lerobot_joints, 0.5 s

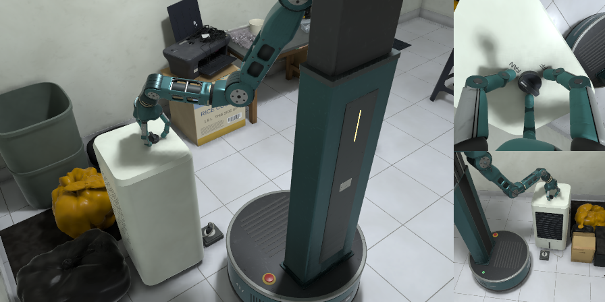R joints -49 20 77 -24 -65 -141, 423 329 637, 0 0 -100, -97 -24 0, 55, tips 0 -36 152, 31 18 152, -31 18 152. Torso joints 541. Camera -708 746 1525, 65 -42 -64, -57 -82 -4
{"j1.pos": -48.8, "j2.pos": 20.5, "j3.pos": 77.2, "j4.pos": -24.0, "j5.pos": -65.2, "j6.pos": -141.4, "grip.pos": 37, "thumb_x.pos": 0.0, "thumb_y.pos": -35.9, "thumb_z.pos": 152.2, "index_x.pos": 31.3, "index_y.pos": 18.1, "index_z.pos": 152.5, "middle_x.pos": -31.1, "middle_y.pos": 17.9, "middle_z.pos": 152.0, "t1.pos": 540.7}

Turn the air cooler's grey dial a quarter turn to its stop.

{"j1.pos": -49.0, "j2.pos": 16.8, "j3.pos": 90.0, "j4.pos": -24.2, "j5.pos": -69.7, "j6.pos": -141.3, "grip.pos": 47, "thumb_x.pos": 0.0, "thumb_y.pos": -45.2, "thumb_z.pos": 152.5, "index_x.pos": 39.5, "index_y.pos": 22.4, "index_z.pos": 152.6, "middle_x.pos": -39.2, "middle_y.pos": 23.2, "middle_z.pos": 152.2, "t1.pos": 540.7}
